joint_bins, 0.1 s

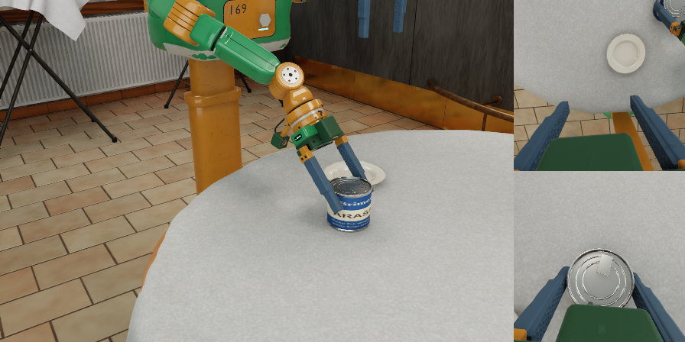R joints 87 14 -124 64 -123 32 -110, 567 -74 806, 64 13 -76, 21 -98 1, 74. L joints 129 24 -113 70 125 -97 41, 403 135 1040, 0 0 -100, 0 -100 0, 80. Torso joints 750. Camera 1123 -585 1198, -78 46 -42, 52 85 -4

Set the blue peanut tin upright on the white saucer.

128 129 128 129 128 128 128 107 128 128 128 128 128 128 128 255 128
